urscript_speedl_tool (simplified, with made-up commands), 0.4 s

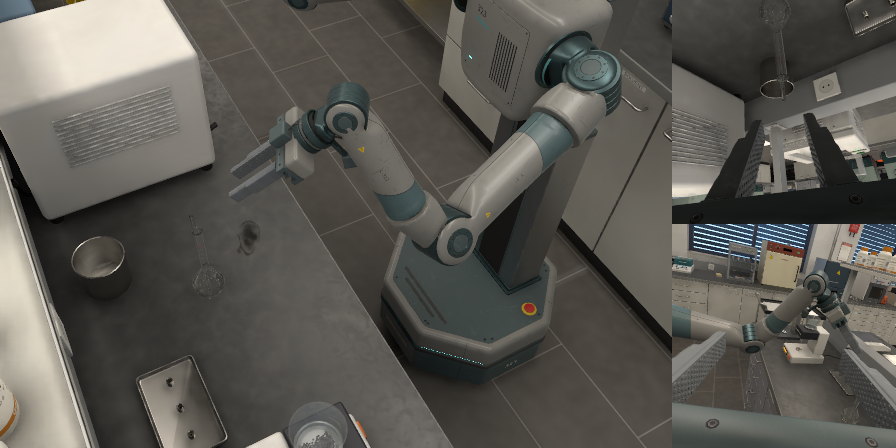R 41 800 1298, 16 14 -98, -98 -7 -17, 128. L -164 952 852, -74 67 -2, 4 1 -100, 45. Camera 2195, 1 78 62, 100 -1 0

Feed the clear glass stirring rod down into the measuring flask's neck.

halt
